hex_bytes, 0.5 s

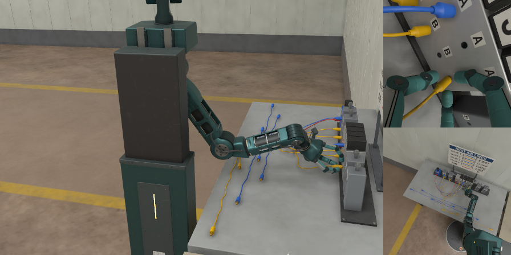R 527 811 1445, 84 53 -6, 19 -41 -89, 29, tips 0 -23 152, 18 11 152, -20 12 152. Base. Camera 874, -1 40 91, 100 4 0

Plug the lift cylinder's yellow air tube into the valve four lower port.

78F7B17CD61283D8BEDCA8008428027D17E780183B7D4801800800800
